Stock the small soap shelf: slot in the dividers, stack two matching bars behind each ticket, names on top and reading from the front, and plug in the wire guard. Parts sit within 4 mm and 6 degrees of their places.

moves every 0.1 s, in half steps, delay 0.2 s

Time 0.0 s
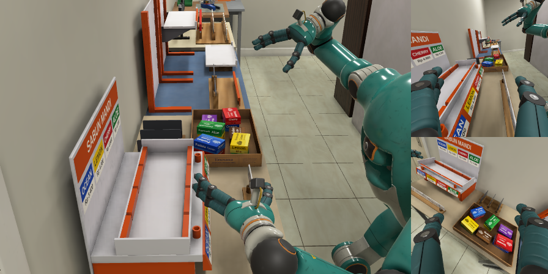C528 R548589552419549467451474583126t500425646i512574647m488574647e604603632 L513620424479508597596521519126t500575645i512426647m488426647e585655387

hold
R500496500 L500494500
R502484499e497488499 L500482500e505478490
R503468501501500502500e497474499 L502466499e510458486
R503456501e500460500 L502454499501500502500e511446488
R502448499e502452499 L500446500e508440491
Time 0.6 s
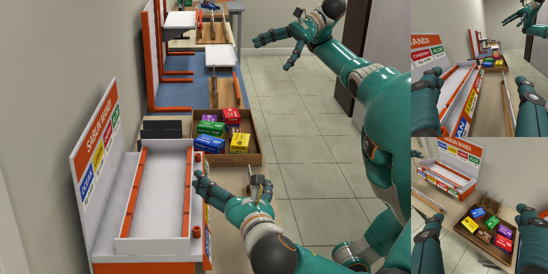C528 R548585552419549467451474583126t500425646i512574647m488574647e604600632 L513615424479508597596521519126t500575645i512426647m488426647e586650385

R502442499e504448499 L502442499499500503500e506438492
R502448499499500503500e508452500 L502448499e507442496
R502456499e513456502 L500456500e508446500
R503458501e513454502 L500456500e509446501
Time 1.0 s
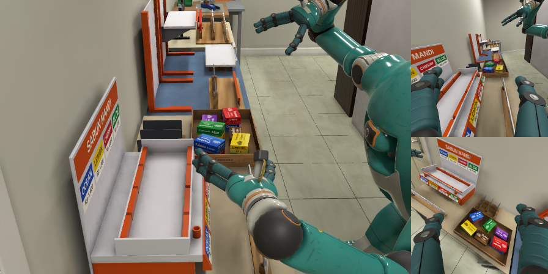C528 R549574552418548467451474583126t500425646i512574647m488574647e605589632 L513603424479507597596523519126t500575645i512426647m488426647e587637383

R503460501e515454502 L501458502e509444501
R502460499e518454503 L500460500e509444503
R502460499e520452502 L502458499e509442503
R501460502e521452502 L502460499e512442505
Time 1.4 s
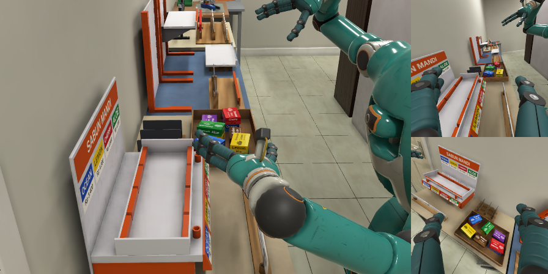C528 R549564552418547467451474583126t500425646i512574647m488574647e608579632 L513593425479507597596522519126t500575645i512426647m488426647e589625384

R500462500e524450503 L500464500e513440507
R497470499e528450502 L498472501e513438508
R494480500499500498500e533450504 L496484499499500498500e514440512
R492498500501500496500e524468503 L496504499499498496500e511460509
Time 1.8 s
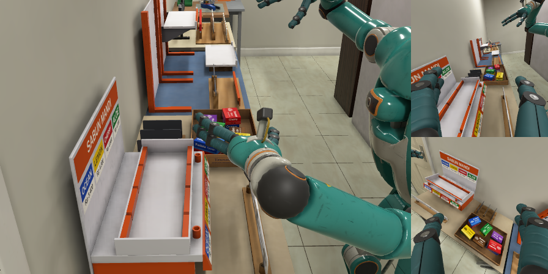C528 R549556552418547467451474583126t500425646i512574647m488574647e613568633 L513585425479507597596523519126t500575645i512426647m488426647e591612385

R492508500e506488500 L496514499e508488504
R496506499e496504499
L500498500500500500500
hold
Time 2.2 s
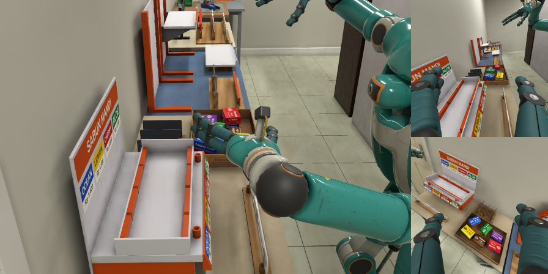C528 R547557552420550467451475583126t500425646i512574647m488574647e616564633 L512588424478508597596520520126t500575645i512426647m488426647e593607386

hold
B501501500
B503505499
B506509498
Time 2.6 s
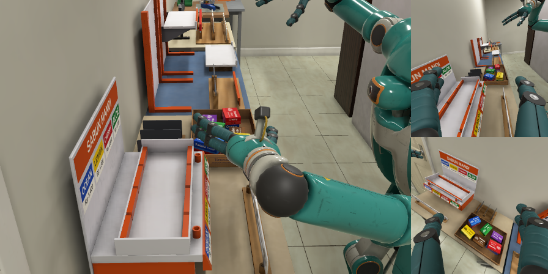C528 R548556552419549467451474583126t500425646i512574647m488574647e616564633 L513586424478508597596521520126t500575645i512426647m488426647e593607386

B509514497
B511518496
B514522494
L499498498 B516526494
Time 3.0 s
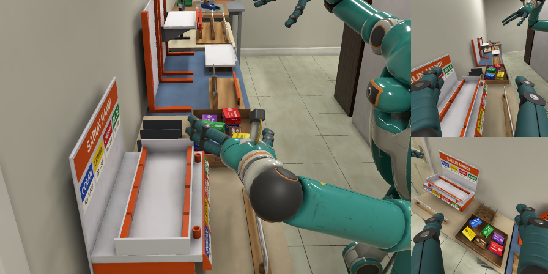C528 R545556547419549468451474584126t500425646i512574647m488574647e614564628 L509586420479508597596521519126t500575645i512426647m488426647e589607381

B518529493
B520532493
B522534492
B523536492
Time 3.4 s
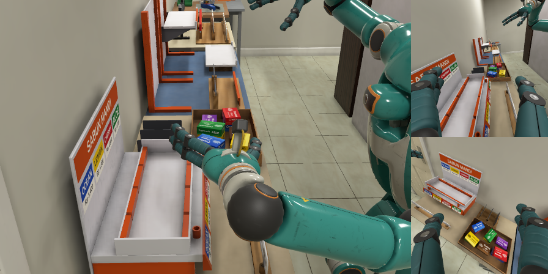C528 R540556536418549470453474585126t500425646i512574647m488574647e611564615 L501586409481508598596521517126t500575645i512426647m488426647e580607369

B524537491
B524537491
B524537491
B523537492
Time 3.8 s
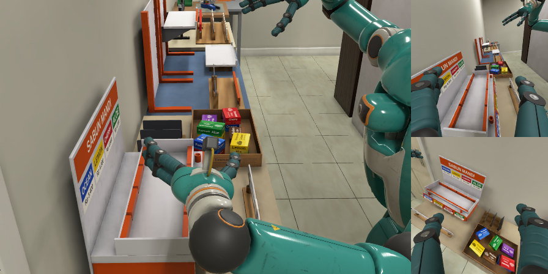C528 R533556522418549472455474586126t500425646i512574647m488574647e605564599 L491586396484508598597521514126t500575645i512426647m488426647e568607354

B523536492
B522533492
B520531492
B518529493
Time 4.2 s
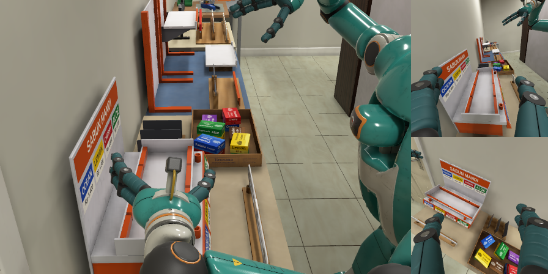C528 R525556508417549474458474587126t500425646i512574647m488574647e600564584 L480586383486508599597521512126t500575645i512426647m488426647e556607339

B516526494
B514522495
B511518496
B509513497
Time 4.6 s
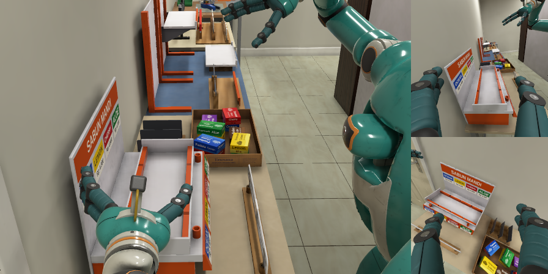C528 R519556498416549476459474588126t500425646i512574647m488574647e595564573 L472586374488508599597521510126t500575645i512426647m488426647e548607329

B506509498
B503505499
hold
hold
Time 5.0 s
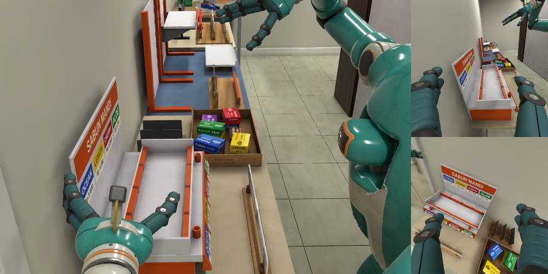C528 R517556494416549476460474588126t500425646i512574647m488574647e594564568 L469586371489508599597521509126t500575645i512426647m488426647e544607325

hold
hold
hold
R488520508499502496500t500505500i500495500m500495500 L518508503495500497500t500495500i500505500m500505500
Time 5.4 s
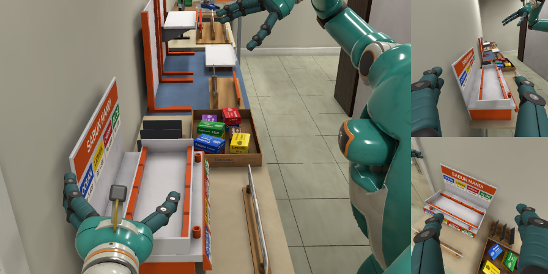C528 R517556495416549476460474588126t500425646i512574647m488574647e594564568 L469586372489508599597521509126t500575645i512426647m488426647e544607325

R474544518496506495500t500512500i500488500m500488500 L538518509490498495500t500488500i500512500m500512500
R463562528496508493500i500489500m500489500 L557526514485498492500t500488500i500512500m500512500
R458572532495510491500t500510499i500490499m500490499 L565530515482498491500t500490500i500511500m500511500
R452578534495512489500t500507500i500490500m500490500 L572534515481498491500t500493500i500511500m500511500
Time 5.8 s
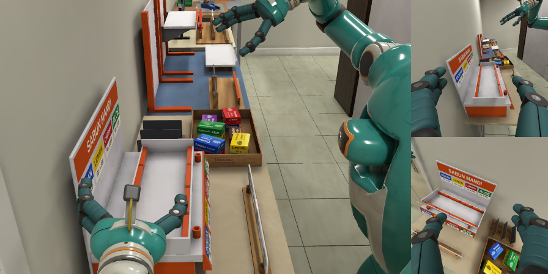C528 R512564498417552478462478590111t500435646i512563647m488563647e594569569 L476590373488515598598518509111t500565646i512437647m488437647e550612321

R450582534493512490500t500506500i500489500m500489500 L574534517480498489500t500495500i500511500m500511500
R449584537493512492500t500506500i500488500m500488500 L576534516480498489500t500495500i500511500m500511500
R449586539495514491500t500506500i500489500m500489500 L575536519480496489500t500494500i500511500m500511500
R449586537495514491500t500507500i500489500m500489500 L575536519480496489500t500492500i500511500m500511500
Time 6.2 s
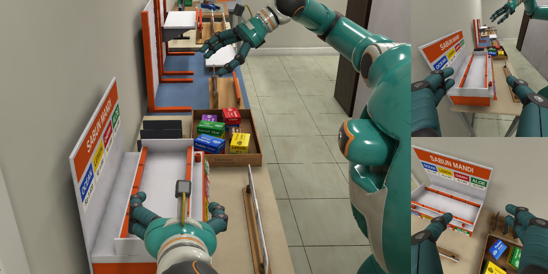C528 R501582506420557482468485594090t500443646i512551647m488551647e594575570 L492598377487530594599512510091t500557646i512449647m488449647e563616312

R449586537495514491500t500508500i500488500m500488500e489498497 L576534516481496491500t500492500i500511500m500511500
R449586537495514489500t500509500i500488500m500488500e478512496 L576534516481496491500t500491500i500511500m500511500
R449584537495514491500t500509500i500488500m500488500e469534493 L575536519478496490500t500491500i500505500m500505500
R449586537495514491500t500509500i500488500m500488500 L575538519480496489500t500491500i500505500m500505500
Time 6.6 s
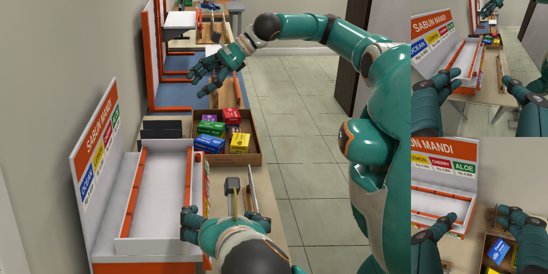C528 R490601514423562488477491597067t500452646i512537647m488537647e592576569 L508605381486545588599507512069t500548646i512462647m488462647e576617305

R449584537495514491500t500509500i500488500m500488500 L574532517481494491500t500491500
R451588536495514491500t500512500i500494500m500494500 L572534517481494491500t500498499i500503499m500503499e540492481
R452584534496514493500t500512500i500495500m500495500 L568532517481496491500t500489498i500510498m500510498
R455582531496514495500t500512500 L559528513483496493500t500498500i500502500m500502500
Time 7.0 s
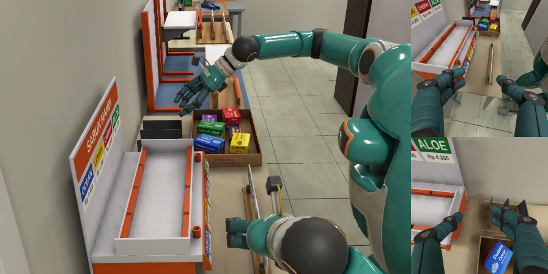C528 R478619522426567493487496599043t500464646i512524647m488524647e584589567 L525613384486559579599502516054t500538646i512467647m488467647e586615300

R461576529496512495500t500503499i500496499m500496499 L545522511488496495500t500488498i500507499m500507499
R468562525496510495500t500511496i500490497m500490497 L525512507t500501501i500495501m500495501
R474548518499508496500t500503499i500498499m500498499 L509504501499500498500
R483532512499506498500t500510498i500495499m500495499 Lt500504501i500495501m500495501
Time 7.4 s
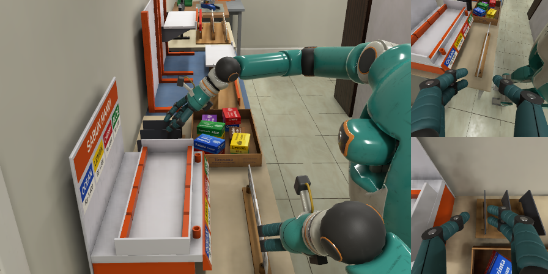C528 R470636528429570497496500600028t500474645i512519646m488519646e579600562 L534618387486567573598500519041t500530645i512472646m488472646e590613298

R490522507t500499502i500505502m500505502
hold
Ri500505501m500505501
R500498500
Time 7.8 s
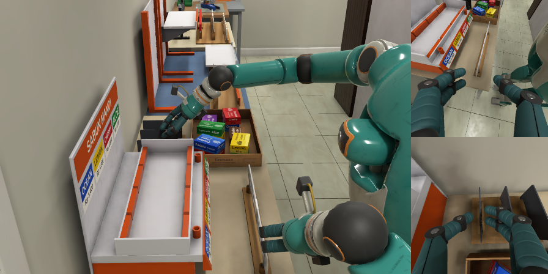C528 R467641530429571499498500600024t500479645i512520647m488520647e577604561 L534618387486567573598500519049t500534646i512467647m488467647e591613298

hold
R498502501t500503500i500496500m500496500
R492506500t500507498i500494499m500494499
R485514500t500503500i500497500m500497500
R484520501t500508497i500494498m500494498
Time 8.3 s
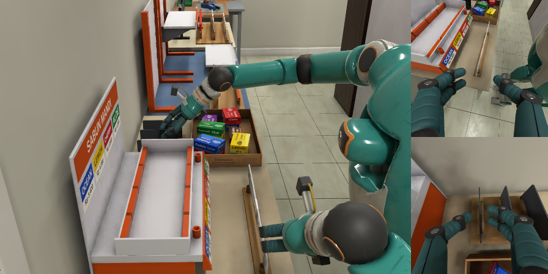C528 R466641530429571499498500600022t500480645i512519646m488519646e577604560 L534618387486567573598500519049t500534646i512467647m488467647e591613298

R484526501t500514495i500489496m500489496
R486528502t500501500i500499500m500499500
R487528500t500504499i500496499m500496499e489510493
R492524500t500496504i500502503m500502503
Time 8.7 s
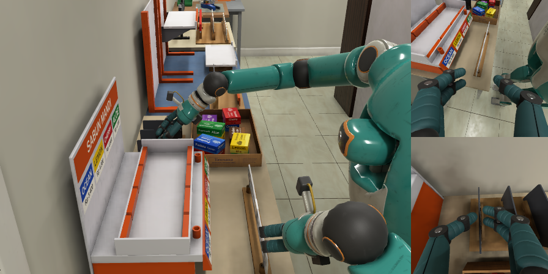C528 R463646531429571499498500600003t500490642i512511644m488511644e574608558 L534618387486567573598500519049t500534646i512467647m488467647e591613298

R494520500t500500503i500499502m500499502
R496510501i500499502m500499502
R498506501t500504500i500496500m500496500
R500502500t500505500i500495500m500495500
